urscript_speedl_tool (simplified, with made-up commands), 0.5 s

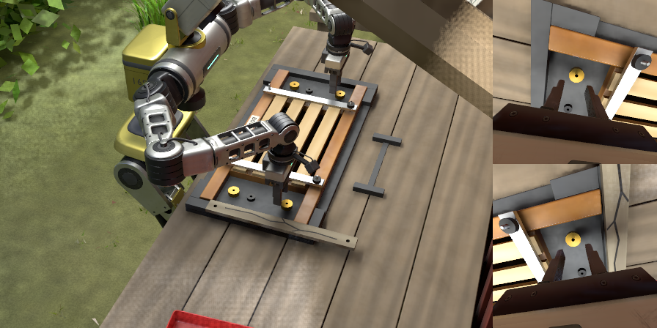R 71 1225 1276, 0 100 0, -36 0 -93, 40. L 252 1225 1747, 0 100 0, -36 0 -93, 40. Base. Camera 2130, -1 66 75, 100 1 0

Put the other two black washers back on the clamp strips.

right: speedl(in_tool([0.000, 0.000, 0.000, 0.00, 0.00, 0.00]), a=5)
right: rq_move(163)
left: speedl(in_tool([0.000, 0.000, 0.000, 0.00, 0.00, 0.00]), a=5)
left: rq_move(163)
set_base([-0.166, 0.000, -0.004])
